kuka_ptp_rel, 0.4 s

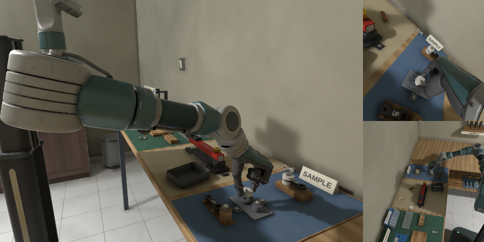R joints 96 71 -111 97 -103 39 -160, 578 -333 45, 0 -1 -100, 97 22 0, 15, tips 14 24 125, 15 63 125, 6 45 62, -10 43 56, -22 42 51. Torso joints 641. Camera 310 -812 358, 18 95 -24, 98 -19 -1

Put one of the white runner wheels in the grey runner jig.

PTP_REL {A1 1.70, A2 -0.55, A3 -3.63, A4 -0.26, A5 -0.19, A6 -2.04, A7 0.88}
GRIP(0.3)
SET_torso({t1 -0.9})
